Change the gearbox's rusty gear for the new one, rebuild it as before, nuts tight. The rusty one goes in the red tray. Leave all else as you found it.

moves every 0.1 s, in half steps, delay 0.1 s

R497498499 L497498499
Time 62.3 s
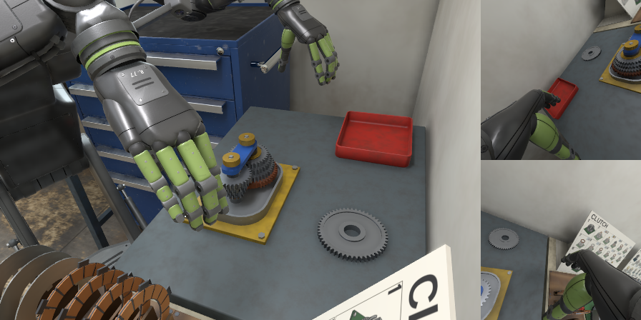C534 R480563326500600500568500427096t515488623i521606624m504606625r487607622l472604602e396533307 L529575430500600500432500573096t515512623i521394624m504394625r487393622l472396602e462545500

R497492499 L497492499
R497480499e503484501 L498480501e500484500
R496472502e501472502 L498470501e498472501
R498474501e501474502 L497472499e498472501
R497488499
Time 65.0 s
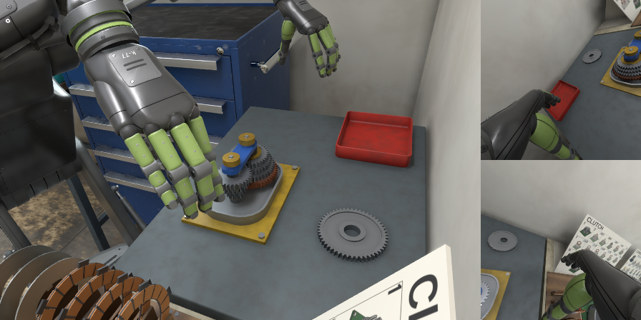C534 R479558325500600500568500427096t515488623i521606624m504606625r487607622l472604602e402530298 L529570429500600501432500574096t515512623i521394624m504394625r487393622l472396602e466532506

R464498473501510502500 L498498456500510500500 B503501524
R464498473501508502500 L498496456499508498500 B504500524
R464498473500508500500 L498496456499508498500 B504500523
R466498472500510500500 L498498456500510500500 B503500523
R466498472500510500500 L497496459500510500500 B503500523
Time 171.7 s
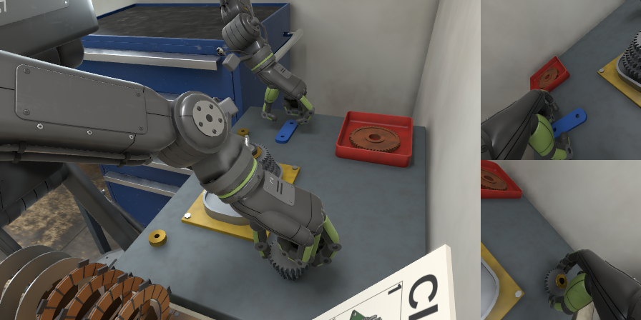C534 R510595326499600500599501487049t515515624i524579625m506579625r490540562l479539557e429510291 L520601422500600500408500539028t516483607i516424608m506456574r490460566l478461560e484514497

Rr500500497l500500498
Rr500500497l500500498
R497496499
R498492501m501485496r500501497l500501498
R496480505e503484501
R492464511
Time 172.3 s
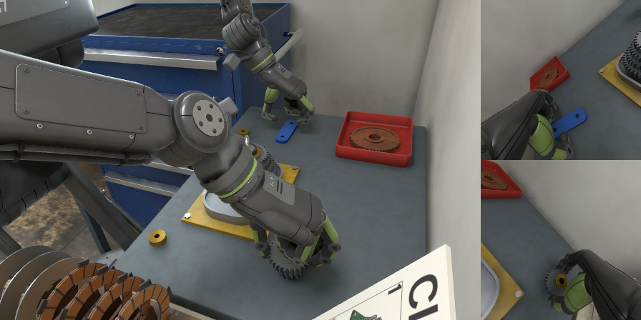C534 R510595326499600500599501487048t515515625i525579625m505578625r490540558l479540554e429509291 L520601422500600500408500539028t516483607i516424608m506456574r490460566l478461560e484514497

R487450522t502530493r499501499l500501498
R478444536
R473440545
R473440548i497485498r500502499
R471442548
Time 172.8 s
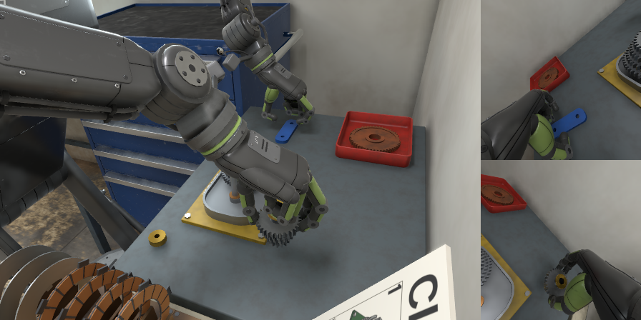C534 R506584333500600500599500487049t515515625i525579625m506579625r490541556l478541551e428502289 L520601422500600500408500539028t516483607i516424608m506456574r490460566l478461560e484514497

R471444548
R471444548
R470444551
R467450555
R466458557
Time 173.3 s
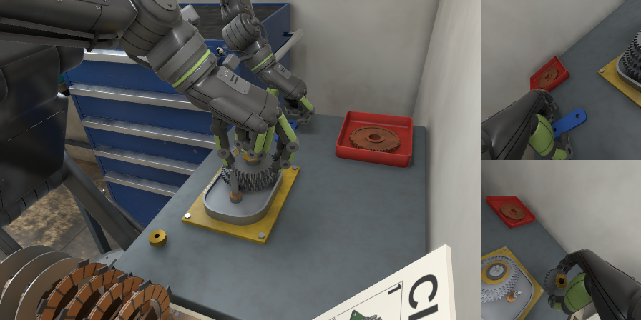C534 R498569347500600500599500486049t515515625i524579626m506579625r490543556l478541551e430494291 L520601422500600500408500539028t516483607i516424608m506456574r490460566l478461560e484514497

R469474554e521482523
R470490547e521492523
R478502531e515500517
R487508518
R493506508
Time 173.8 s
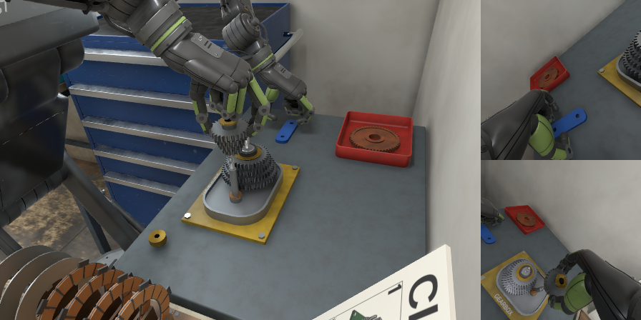C534 R491565360500600500599500486049t515515625i524579626m506579625r490543556l478541551e434491296 L520601422500600500408500539028t516483607i516424608m506456574r490460566l478461560e484514497

hold
R497496499502500499500
hold
hold
hold
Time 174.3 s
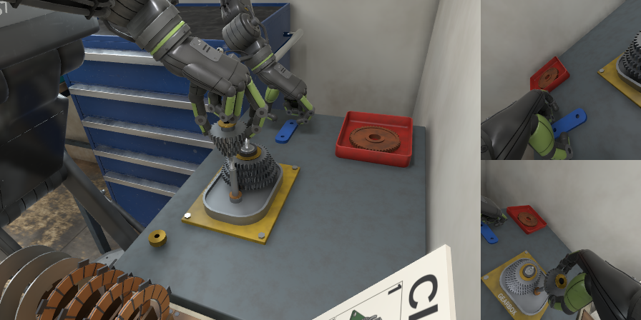C534 R490566361500600500599500487049t515515625i524579626m506579625r490543556l478541551e435492297 L520601422500600500408500539028t516483607i516424608m506456574r490460566l478461560e484514497

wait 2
R498498496
R497502495
R497504495
R498506496
R498508496
R497508499
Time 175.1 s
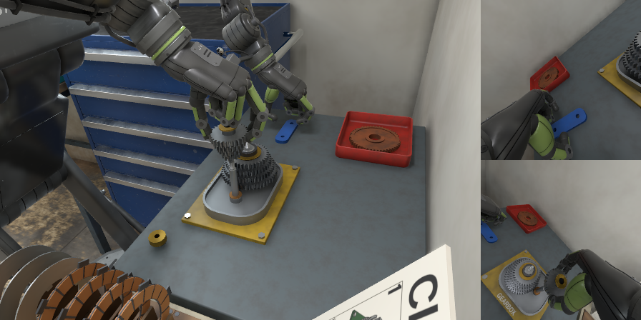C534 R490568360500600500599500487049t515515625i524579626m506579625r490543556l478541551e435493296 L520601422500600500408500539028t516483607i516424608m506456574r490460566l478461560e484514497

R497506499
R497506499
R497506499
R496506500t501530492
R497506499
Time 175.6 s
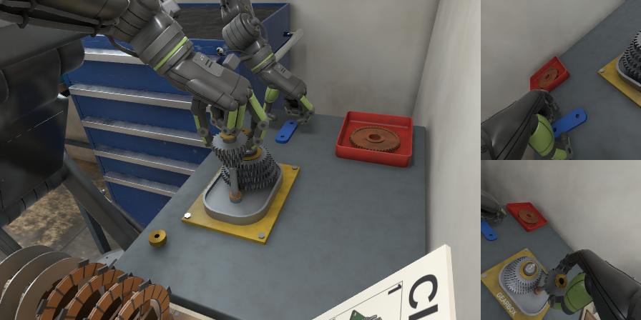C534 R490571360500600500599500487049t515515625i524579626m506579625r490543556l478541551e435495297 L520601422500600500408500539028t516483607i516424608m506456574r490460566l478461560e484514497

R497506499
R497506499
R497506499
R497504499
R497504499
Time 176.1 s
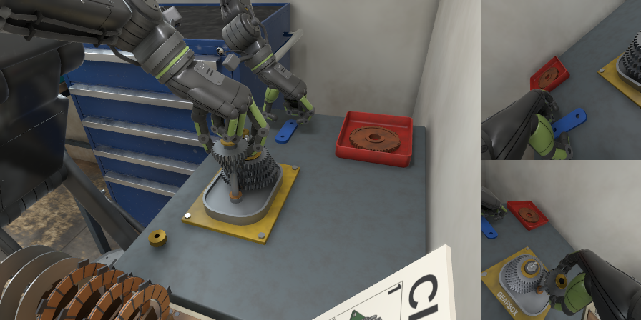C534 R490573360500600500599500487049t514515624i524579626m506579625r490543556l478541551e436497297 L520601422500600500408500539028t516483607i516424608m506456574r490460566l478461560e484514497

R497504499498500501500
R496504500
hold
hold
R498502496
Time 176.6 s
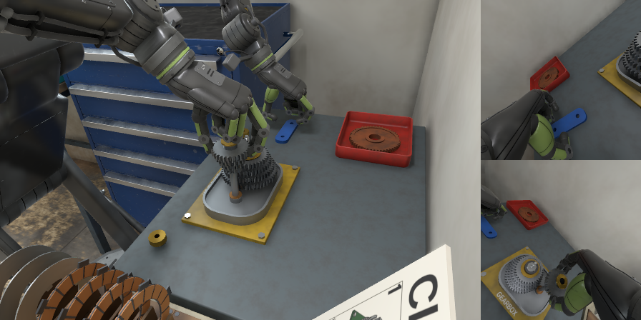C534 R490574360500600500599500486049t514515624i524579626m506579625r490543556l478541551e436497297 L520601422500600500408500539028t516483607i516424608m506456574r490460566l478461560e484514497

R499498494t504530493i498485497
R499498498
R501498502
R500498504
R496498505
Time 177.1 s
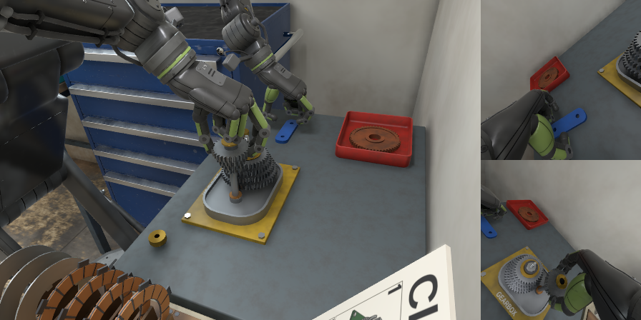C534 R491574360499600500599501486049t514514624i524578625m506578625r490543556l478541551e436497297 L520601422500600500408500539028t516483607i516424608m506456574r490460566l478461560e484514497

R493498504
R490500503
R490500498
R491498496
R493494495
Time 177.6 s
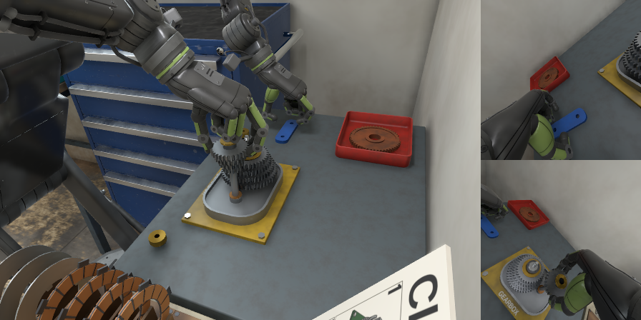C534 R490574361500600499599500487049t515515624i524579625m506579625r490543556l478541551e436497297 L520601422500600500408500539028t516483607i516424608m506456574r490460566l478461560e484514497

R495494494
R497494495
R500494496
R503494496
R504496498
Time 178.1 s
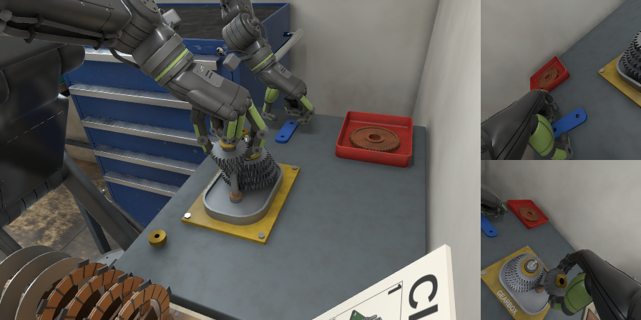C534 R490574360500600500599500487049t515515624i524579625m506579625r490543556l478541551e436497297 L520601422500600500408500539028t516483607i516424608m506456574r490460566l478461560e484514497

R500498500
R496500502
hold
hold
hold
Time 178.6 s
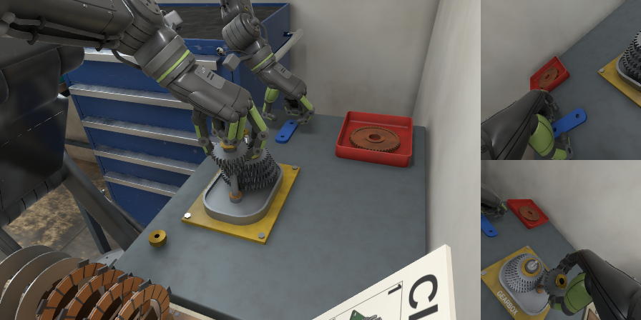C534 R490575360499600500599501487049t515515624i524579625m506578625r490543556l478541551e436498297 L520601422500600500408500539028t516483607i516424608m506456574r490460566l478461560e484514497

R497510499
R497524499
R497530499
R497532499
R497532499
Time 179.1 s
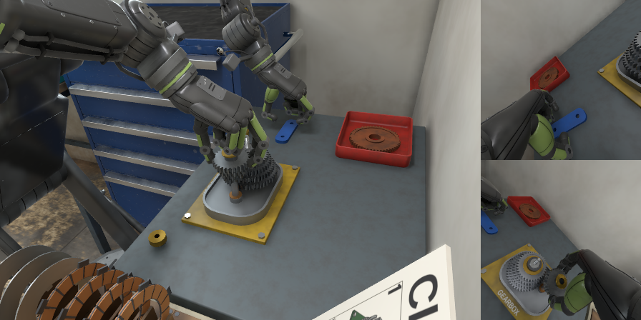C534 R490580360499600500599501487049t515515624i524579625m506578625r490543556l478541551e437501298 L520601422500600500408500539028t516483607i516424608m506456574r490460566l478461560e484514497

R496530497
R496522497
R496516497
R497506499
Rt501530494m500486497
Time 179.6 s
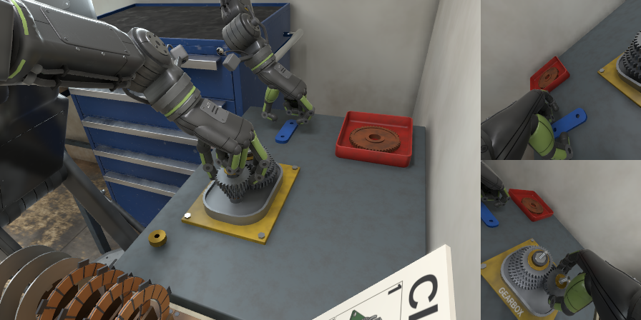C534 R490587360500600500599500487049t516514624i523579625m506578625r490543556l478541551e437507298 L520601422500600500408500539028t516483607i516424608m506456574r490460566l478461560e484514497

hold
hold
L500514500500504500500
R496502497 L503530501498508501500
L501534502
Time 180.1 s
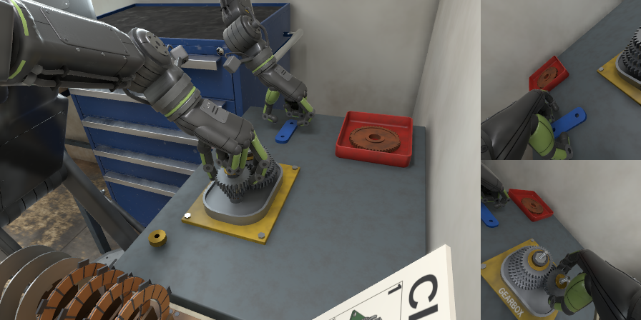C534 R490587360500600500599500486049t515514625i523578625m506578625r490543556l478541551e437507298 L520604422500600500409500541028t516483607i516424608m506456574r490460566l478461560e485515497

L500526500499502498500
L497514499
hold
hold
Rt500530493 Lt501495500i501506500
Lt502488500i502512500
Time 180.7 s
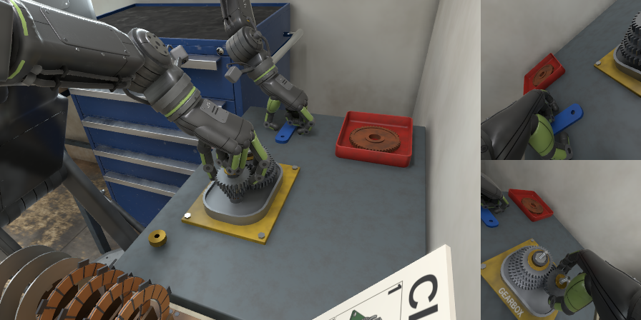C534 R490587360500600500599500486049t515514625i523578625m506578625r490543556l478541551e437507298 L521608422501600499410501543027t516483606i516424607m506456574r490460566l478461560e485518496

hold
Lt501492500i500505500
Lt500503500i499500500
L497502499i500503499m500500499r500500499l501500499
Lt500501499i501505498m500500497r500500497l501500497
